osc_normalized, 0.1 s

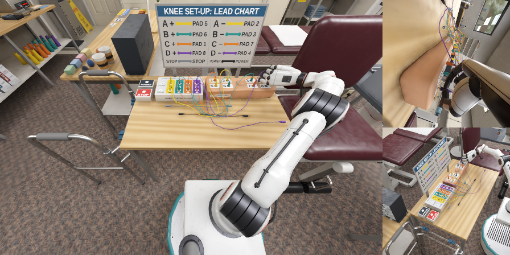R 787 -311 104, 92 15 -38, -14 99 5, 0, tips 26 54 154, 29 79 157, 9 64 89, -15 62 79, -31 60 72. Base. Head 0 54. Camera 14 155 625, 58 0 -81, 0 -100 0

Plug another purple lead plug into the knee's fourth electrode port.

[0.000, 0.000, 0.000, 0.000, 0.000, 0.000, 1.00, 0.000, 0.000, 0.000, 0.000, 0.000, 0.000, 0.000, 0.000, 0.000, 0.000, 0.000, 0.000, 0.000, 0.000, 0.000, 0.000, 0.000, 0.000, 0.000, 0.000]
